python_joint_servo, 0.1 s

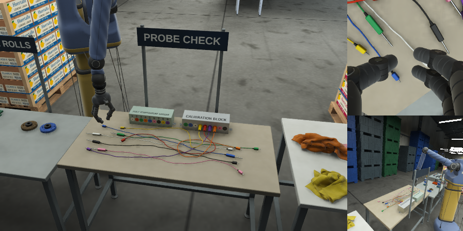R joints 11 119 -117 112 12 7 -113, -109 -832 134, -1 0 -100, -98 -20 1, 22, tips 0 -23 176, 15 21 178, -15 21 178. Torso joints 908. Base. Camera -238 -2411 1123, 29 79 -54, 94 -34 0
arm.servo_j([0.190, 2.084, -2.035, 1.950, 0.209, 0.124, -1.971])
arm.gripper.move(0.022)
arm.move_thumb(0.000, -0.023, 0.176)
arm.move_index(0.015, 0.021, 0.178)
arm.move_middle(-0.015, 0.021, 0.178)
torso.move(0.908)
base.move(0.000, 0.000, 0.000)

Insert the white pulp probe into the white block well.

arm.servo_j([0.189, 2.084, -2.028, 1.949, 0.203, 0.125, -1.968])
arm.move_index(0.015, 0.022, 0.178)
arm.move_middle(-0.015, 0.022, 0.178)
base.move(0.034, -0.007, -0.074)
